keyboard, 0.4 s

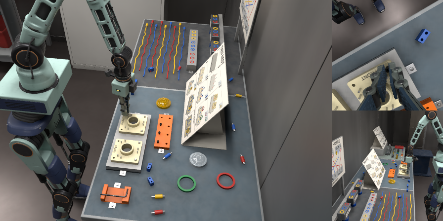R -137 932 944, 0 100 0, 34 1 94, 8. Base. Camera 1001, 3 70 71, 100 -4 0

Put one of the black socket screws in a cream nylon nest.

> f6 e4 x8
